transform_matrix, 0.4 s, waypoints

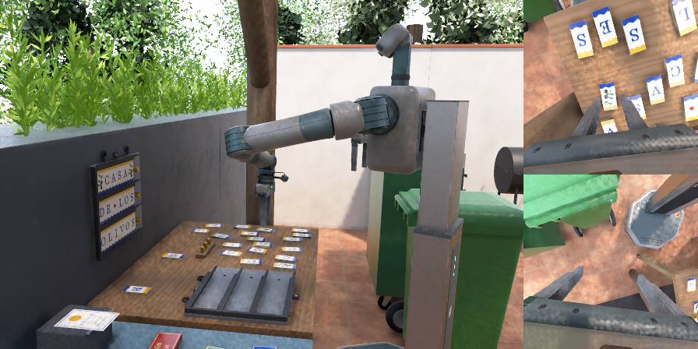R 345 -415 1036, 0 0 -100, 0 100 0, 128. L 550 106 848, 0 0 -100, -29 96 0, 46. Base. Camera -401 1556 1367, 55 -82 -18, -83 -56 1
right matrix: -1.000 0.001 0.003 0.345 0.001 1.000 0.004 -0.415 -0.003 0.004 -1.000 1.036; gripper: 0.128
left matrix: -0.957 -0.290 0.003 0.550 -0.290 0.957 -0.001 0.106 -0.003 -0.002 -1.000 0.848; gripper: 0.046
base: 0.000 0.000 0.000

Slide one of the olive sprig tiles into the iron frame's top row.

right matrix: -1.000 0.001 0.003 0.346 0.001 1.000 0.004 -0.415 -0.003 0.004 -1.000 1.036
left matrix: -0.959 -0.285 0.002 0.550 -0.285 0.959 0.000 0.100 -0.002 -0.001 -1.000 0.820
